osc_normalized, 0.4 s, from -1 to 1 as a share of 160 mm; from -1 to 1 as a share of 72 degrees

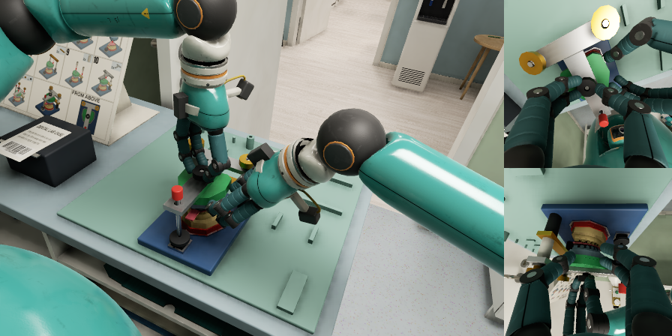R 401 -47 97, 13 66 -74, -99 5 -14, 36, tips 0 -27 146, 12 26 147, -12 25 147. L 406 3 132, 1 2 -100, -47 -88 -2, 17, tips 0 18 144, 12 -17 146, -12 -16 146. Base. Camera 24 -224 467, 75 29 -60, 41 -91 8

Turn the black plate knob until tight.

[0.000, 0.000, 0.000, 0.000, 0.000, 0.000, 0.45, 0.000, 0.001, -0.008, 0.000, 0.000, 0.000, 0.000, 0.000, 0.000, 0.001, 0.001, -0.006, -0.001, -0.004, -0.625, 0.96, 0.000, 0.000, 0.000, 0.000, 0.000, 0.000, 0.000, 0.000, 0.000, 0.000, 0.000, 0.000]
